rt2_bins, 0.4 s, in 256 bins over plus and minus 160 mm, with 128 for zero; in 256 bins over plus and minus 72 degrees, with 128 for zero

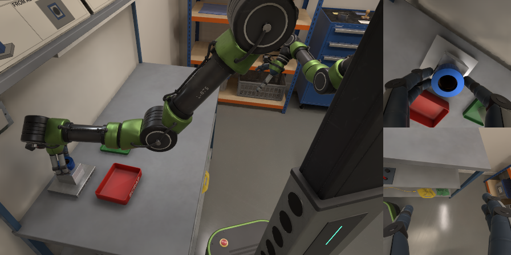R 652 -160 125, 42 44 -79, 89 -38 26, 126, tips 0 -75 146, 12 74 147, -12 74 147. L 279 774 100, -1 0 -100, 100 2 -1, 55, tips 0 38 145, 12 -34 146, -12 -34 146. Base. Camera -391 482 796, 73 -19 -66, -24 -97 2

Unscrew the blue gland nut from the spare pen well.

0 128 128 128 128 128 128 0 128 128 128 128 128 128 128 128 128 129 128 128 128 127 47 154 128 125 129 128 131 128 128 131 128 128 128 128
